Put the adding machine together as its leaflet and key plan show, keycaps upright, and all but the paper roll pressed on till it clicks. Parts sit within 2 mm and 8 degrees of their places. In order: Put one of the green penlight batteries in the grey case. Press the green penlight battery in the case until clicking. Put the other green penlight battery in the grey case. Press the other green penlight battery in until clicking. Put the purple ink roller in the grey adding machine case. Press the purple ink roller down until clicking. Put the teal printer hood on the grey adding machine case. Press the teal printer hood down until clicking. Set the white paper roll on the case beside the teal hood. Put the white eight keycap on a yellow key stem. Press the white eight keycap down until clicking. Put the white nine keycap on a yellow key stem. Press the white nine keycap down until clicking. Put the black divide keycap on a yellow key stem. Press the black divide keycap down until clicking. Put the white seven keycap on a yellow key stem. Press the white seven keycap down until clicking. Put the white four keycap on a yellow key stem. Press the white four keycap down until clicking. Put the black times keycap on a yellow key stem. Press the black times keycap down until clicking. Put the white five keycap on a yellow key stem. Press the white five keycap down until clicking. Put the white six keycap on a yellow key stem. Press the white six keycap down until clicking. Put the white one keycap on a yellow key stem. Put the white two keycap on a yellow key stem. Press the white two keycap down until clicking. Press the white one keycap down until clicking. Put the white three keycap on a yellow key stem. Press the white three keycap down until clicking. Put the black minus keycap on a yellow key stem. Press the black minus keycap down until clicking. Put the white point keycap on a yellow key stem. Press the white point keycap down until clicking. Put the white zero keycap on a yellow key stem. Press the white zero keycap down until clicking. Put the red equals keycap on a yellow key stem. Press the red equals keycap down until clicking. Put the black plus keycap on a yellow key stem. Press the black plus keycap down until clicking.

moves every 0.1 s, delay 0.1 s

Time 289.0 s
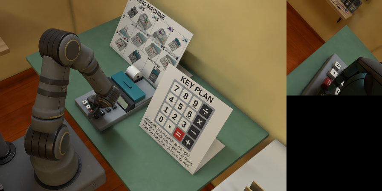C549 R455759458500600500441500580001t513530604i513550605m506537562e448641418

R501511500t500504500i500495500
R501513500t500504500i500495500
R500512499
Rt500505498i501495498
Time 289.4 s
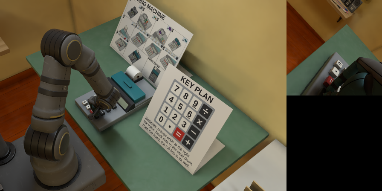C549 R455761458500600500441500581000t513533605i513546606m506537562e448643420

Rt501510497i502490496m500500497
Rt501508498i502491497
hold
R500510500t500507498m500500498
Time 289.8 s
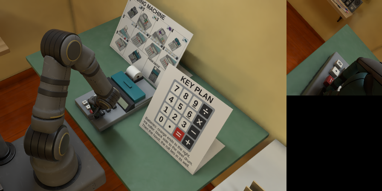C549 R455761458500600500441500581000t513534605i514546606m506537560e448643420

R500500500t500498500i500500499m500500499
R503488501t499481501i498517501m500500502
R513472503t500471500i499526500m500500504
R526458504t500471500i499528500
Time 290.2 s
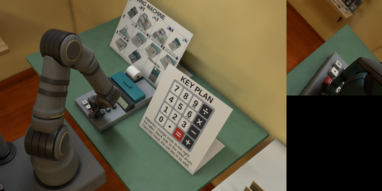C549 R456759458500600500441500580005t513527605i513552607m506537560e448642419

R541455506
R550457508i500508499e502493489
R553462508
R548467508
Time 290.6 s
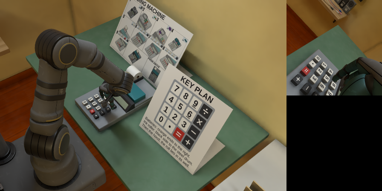C549 R470743461500600500441500580040t513503605i513575606m506537562e448637411

R536476505
R524484503
R512492501
hold
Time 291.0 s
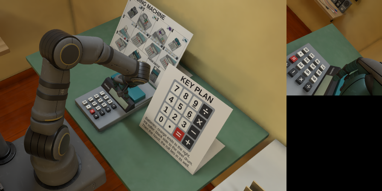C549 R482735463500600500441500580041t513502605i513575606m506537562e450637412

hold
hold
hold
hold
